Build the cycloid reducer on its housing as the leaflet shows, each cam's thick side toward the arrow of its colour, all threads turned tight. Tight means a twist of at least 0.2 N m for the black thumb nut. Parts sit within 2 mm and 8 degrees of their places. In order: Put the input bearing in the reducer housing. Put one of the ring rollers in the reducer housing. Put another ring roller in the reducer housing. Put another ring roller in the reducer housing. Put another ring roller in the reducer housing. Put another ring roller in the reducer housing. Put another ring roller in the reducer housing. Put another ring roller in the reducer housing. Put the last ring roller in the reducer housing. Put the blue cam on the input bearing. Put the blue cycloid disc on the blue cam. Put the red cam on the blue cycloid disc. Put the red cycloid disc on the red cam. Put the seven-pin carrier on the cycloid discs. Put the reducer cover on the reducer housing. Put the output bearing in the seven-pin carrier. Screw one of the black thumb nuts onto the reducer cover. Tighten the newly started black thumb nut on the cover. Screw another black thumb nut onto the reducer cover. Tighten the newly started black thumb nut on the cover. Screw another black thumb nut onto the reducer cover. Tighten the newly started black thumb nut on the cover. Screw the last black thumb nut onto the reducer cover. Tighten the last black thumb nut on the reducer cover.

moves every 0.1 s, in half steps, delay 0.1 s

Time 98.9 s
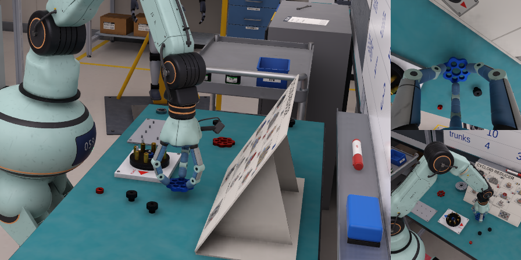C520 R497648589500600500479500402045t500470646i527515646m474515646e461522636

R451454606502534501500
R448466613502538501500
R447476611502538501500
R454488596502538501500
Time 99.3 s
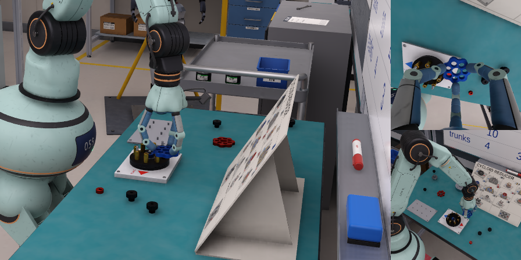C520 R488637610501600499456500410045t500470646i527515646m474515646e450508653

R464498576502536501500
R478510548502528501500
R491518523502518501500
R497514510
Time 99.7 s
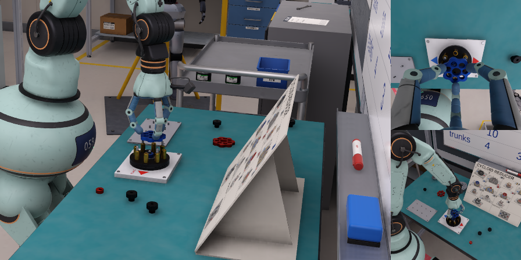C520 R480636627501600499434499424045t500470646i527515646m474515646e443503662

hold
hold
R500500500
hold
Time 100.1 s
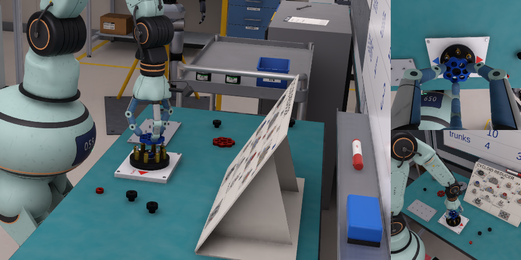C520 R479638628500600500432500427045t500470646i527515646m474515646e444503662

hold
R500500500500502500500
R497502498
R495504497500502500500
R497504498500502500500
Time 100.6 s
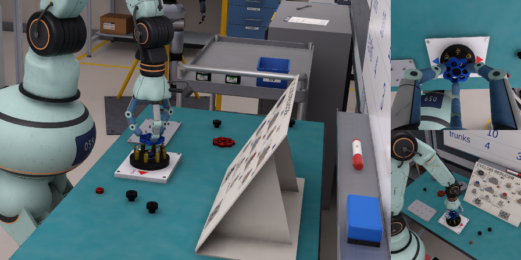C520 R479638628500600500431500427045t500470646i527515646m474515646e444503662

R498504499500502500500
R500506500
R500508500
R500510500
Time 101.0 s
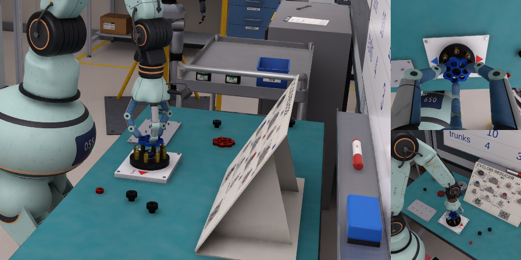C520 R478639628500600500430500428045t500470646i527515646m474515646e445504661

R500510500
R500510500
R499508502
R499508502
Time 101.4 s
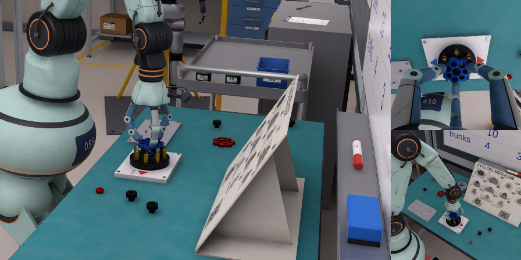C520 R478642628500600500430500428045t500470646i527515646m474515646e447505660

R500510500
R500510500
R500510500i485491494m515491494
Rt500507498i489494496m511494496
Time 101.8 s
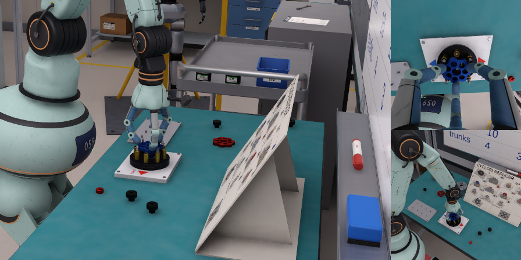C520 R478644628500600500430500428045t500470646i527515646m474515646e448506658

Rt500500499i497499499m502499499
Rt500495500i503502500m496502500
Rt500494501i504503501m495503501
Rm495503501
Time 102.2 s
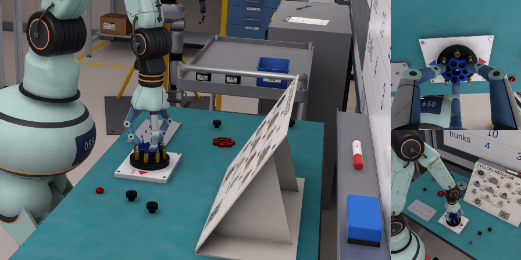C520 R478645628500600500430500428046t500469645i527515646m473515646e449506658

hold
Ri501500500m500501500
hold
hold
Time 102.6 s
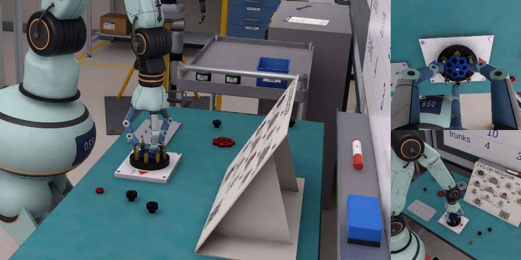C520 R478644628500600500430500428055t500464647i531518647m469518647e449506658

R499482497
R497466493t500506500i494497500m505497500
R483470474500504500500t500512500i489494500m510494500
R466486447500510500500t500512500i489494500m510494500
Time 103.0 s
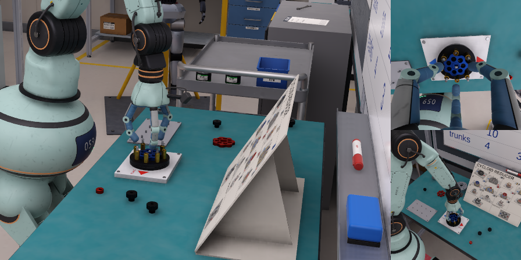C520 R478641627500600500430500428053t500466647i530517647m470518647e446504660

R449504418500514500500t500512500i489494500m511493500
R437518399500516500500t500503499i496497498m504497498
R430528391499518502500t500507497i490494496m509494496
R430532391499518502500t500502499i497498499m503499499
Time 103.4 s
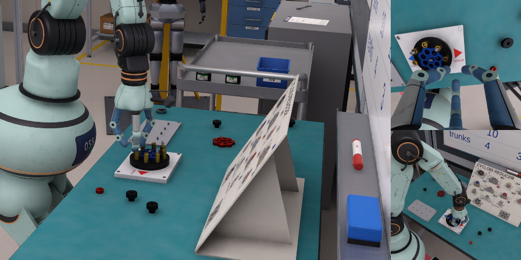C520 R468641611501600500424501435025t500480647i518510647m482510647e444506652

R440534406499518502500t500506499i493496498m507496498
R450534423499516502500t500509497i490494495m511494495
R470534454497512501500t500499502i502502502m498501502
R486530477497508501500
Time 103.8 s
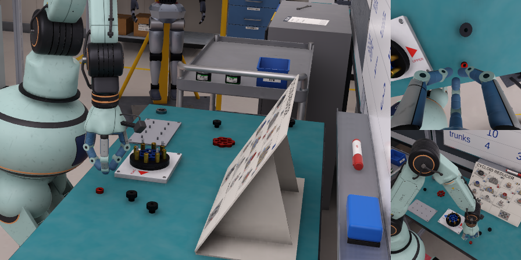C520 R455648591501600501416501446008t500487644i509505643m490506643e443512636

R495518492
hold
hold
Ri501500500
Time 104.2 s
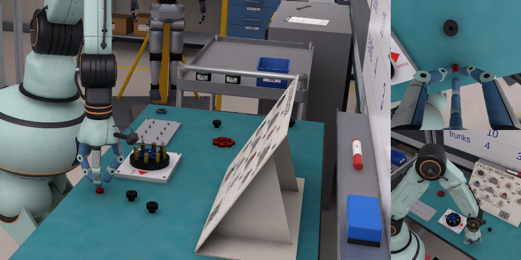C520 R453652588500600500414500449018t500483647i514509647m485509646e443515632

hold
hold
R503506499
R504512500
R503516499
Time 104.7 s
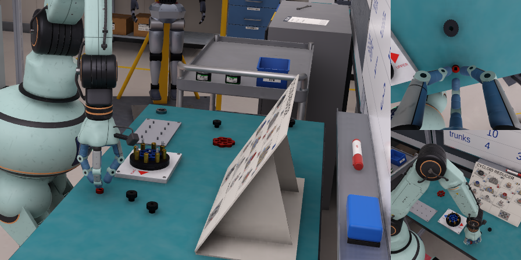C520 R453653588500600500414500449019t500482647i515509647m485509646e444515631

R502518501
R502516501
R500512500
hold
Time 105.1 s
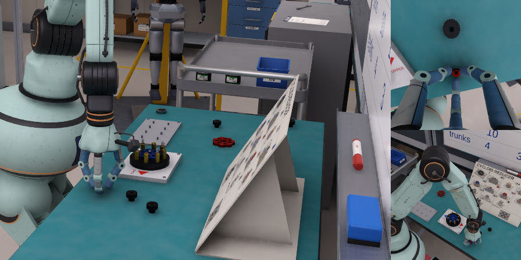C520 R454656588500600500414500449019t500482647i515509647m485509646e445518629

hold
R500500500
Rt500506500i496498500m504498500
hold
Rt500506500i496497500m504497500
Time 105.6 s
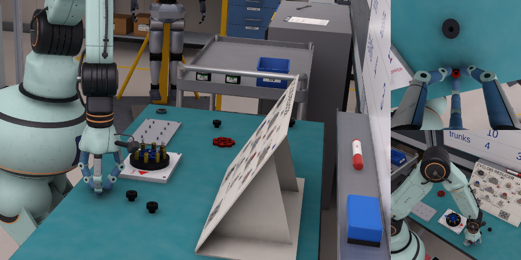C520 R454657588500600500414500449017t500484647i515508647m485509647e445518629

Rt500503499i498498499m502498499
Rt500507496i492495495m507495495
hold
Rt500505497i494497497m506497497
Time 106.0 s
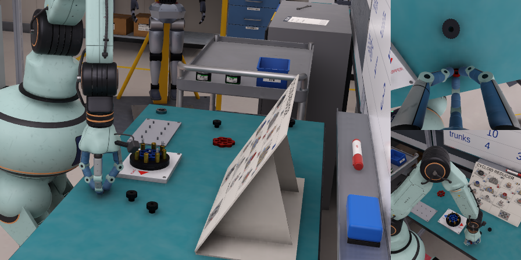C520 R454657588500600500414500449011t500488647i512507646m488507646e445518629

Ri495498498
Rt500502499i494497497m506498497
Ri493497497m507497497
Rt500503498i492496496m508496496
Rt500504498i491496495m509496495
R500502500t500505497i490495494m510495494
R502500501t500506497i489495494m511495494
hold
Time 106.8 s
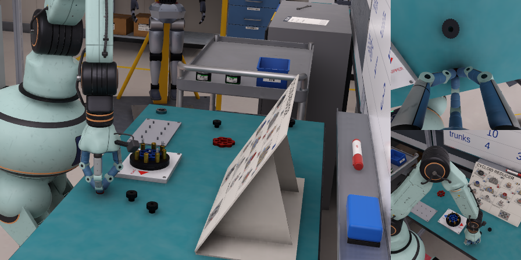C520 R454656588500600500414500449004t500492644i510505645m489505645e445518629

R500498500
hold
hold
hold
R503484507
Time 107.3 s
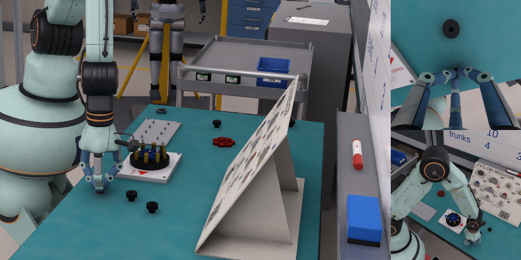C520 R454656588500600500414500449004t500492644i510505645m489505645e445518629

R510466515500496500500
R524452538500476500500
R539448559500450500500
R551448578502424501500
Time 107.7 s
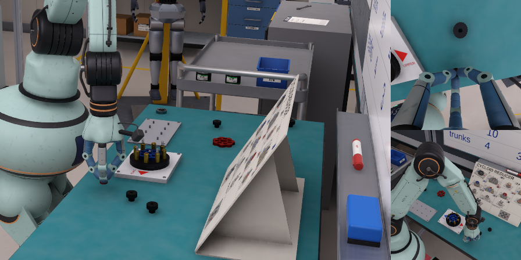C520 R456650592500600499418500442004t500492644i510505645m489505645e444513636

R558450586502408501500
R559456589500402500500
R558462586501400498500
R553478579503400499500
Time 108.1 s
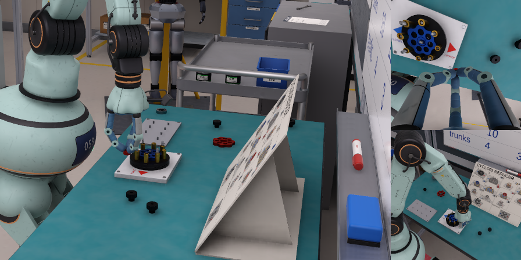C520 R468639610500600499470499405004t500492644i510505645m489505645e443505653

R544496566502400501500
R534516548502398501500
R523530532503404499500
R510534518503426499500
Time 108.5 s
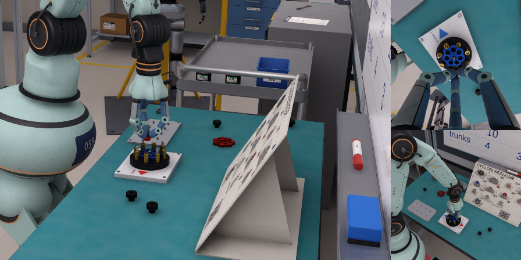C520 R478637624500600499544499410004t500492644i510505645m489505645e444503661

R503530507500454500500
R502516501500478500500
hold
R500500500
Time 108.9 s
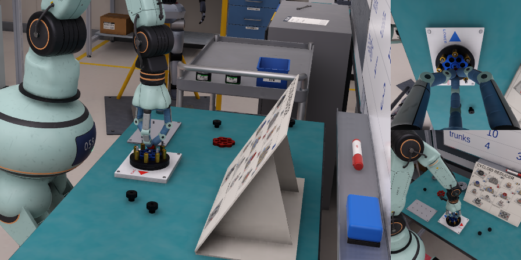C520 R479643627500600500575500434004t500492644i510505645m489505645e448506658

hold
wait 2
R497502498
R494504499
R496506500
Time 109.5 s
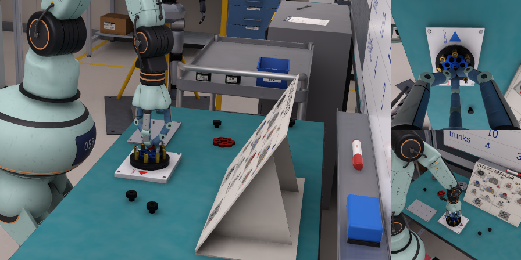C520 R479643626500600500575500434004t500492644i510505645m489505645e448506658

R498506499
R500506500
R500506500
R500508500
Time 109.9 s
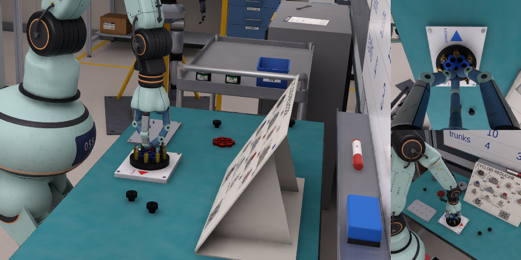C520 R478645626500600500575500434004t500492644i510505645m489505645e449506657

R500508500
R500508500
R500508500
R500506500t500503498i493496496m508497496
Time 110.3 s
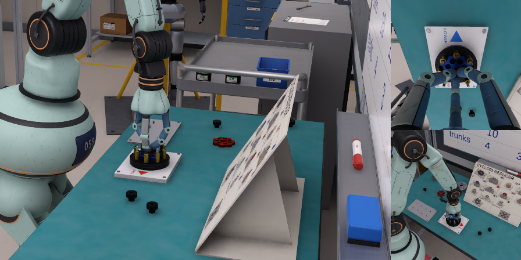C520 R479646626500600500575500434004t500492644i510505645m489505645e450507656

Rt500497500i498500499m502500499
Rt500494502i502502501m498502501
Rt500493503i503503502m497503502
Ri504503502m497503502
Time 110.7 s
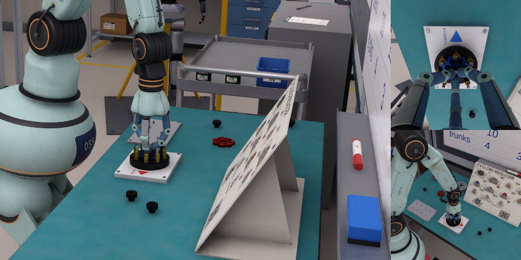C520 R479647626500600500575500434006t500490645i510505645m489505645e451508656

hold
R500496500i501501500
R500480500
R502464501t500495500i504503500m495503500
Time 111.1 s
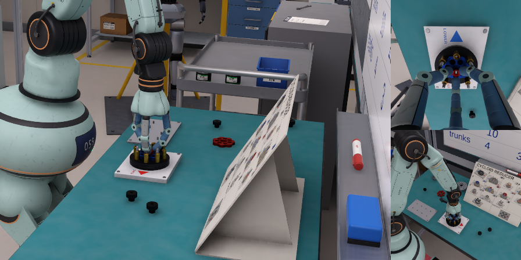C520 R478646626500600500575500434015t500485647i514508647m487508647e449507657

R510460511t500483500i515508500m485509500
R525468524500498500500t500479500i519511500m481511500
R549486546
R570500566500498500500
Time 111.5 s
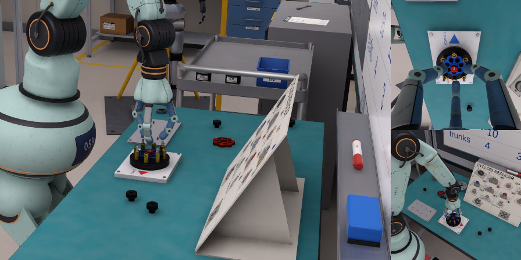C520 R481639629500600500576500435043t500470647i525514647m475515647e446504661

R584512578501496498500
R590518587
R592520588503498499500
R593520591
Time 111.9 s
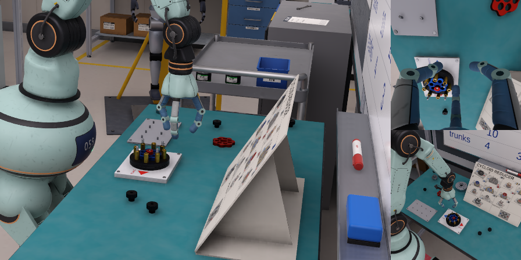C520 R498641645500600499577500436060t500463647i533519647m467519647e453507665

R591522590501498498500
R587522585
R573526569503498499500
R558528556503496499500
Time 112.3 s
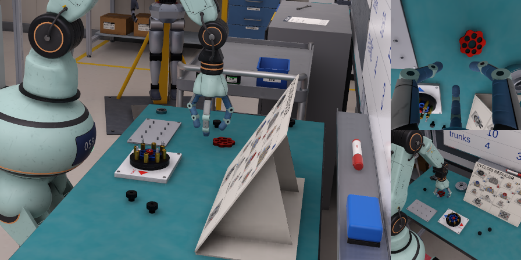C520 R518645664500600499578500437060t500463647i533519647m467519647e466513671

R536530533
R516528516
R506516506
R502504501
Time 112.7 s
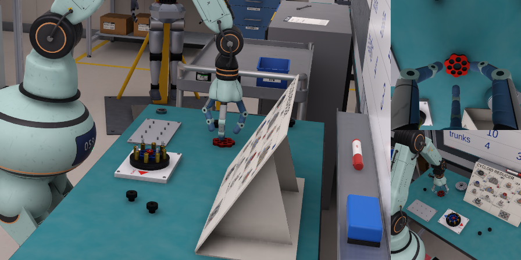C520 R526651672499600500579501438060t500463647i533519647m467519647e474520674

hold
hold
hold
R500506500
R500512500
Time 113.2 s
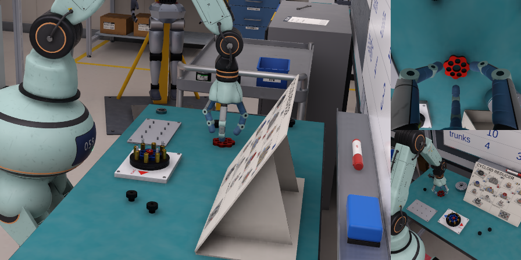C520 R527652672500600500579500438060t500463647i533519647m467519647e475520674

R501516503
R501516503
R500514500
R500510500
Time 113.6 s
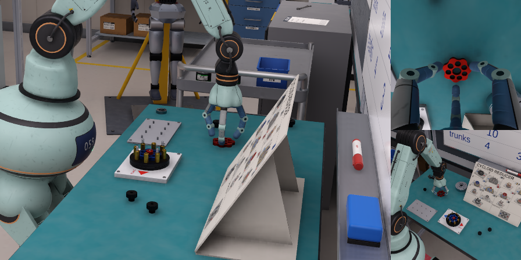C520 R527655673500600500579500438060t500463647i533519647m467519647e477522674

hold
R500502500
Rt500506500i496497500m505497500
hold
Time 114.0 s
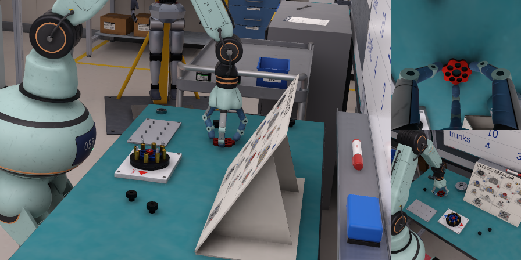C520 R527656673500600500579500438060t500463647i533519647m467519647e477522674

Rt500506500i495497500m505497500
Rt500500499i495498500m500500499
Rt500505498i496498499m505497498
Rt500508497i493496497m509495497
Rm508495498
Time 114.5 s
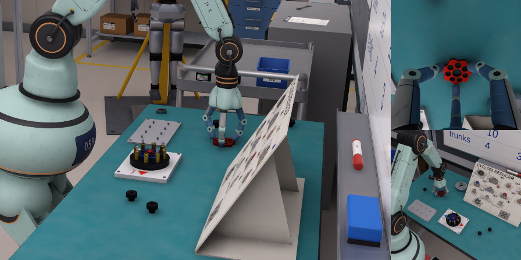C520 R527656673500600500579500438052t500466647i529517647m470518646e477522674

Rt500505499
Rt500504499i494497498m507496498
Ri492496498m508495498
Rt500505499m509495498
R498500499t500506498i490495497m510494497
R492484493t500507498i489494496m511493496
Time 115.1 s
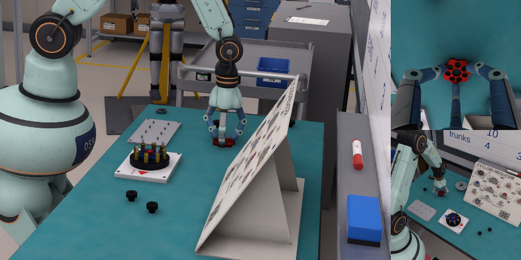C520 R527656673500600500579500438045t500471645i527515646m472516646e477522674

R481464481t500508498i488494496m512493496
R456452457500494500500t500509497i487493495m514492495
R432452431500486500500
R418454416500480500500t500511496i485492494m516491494
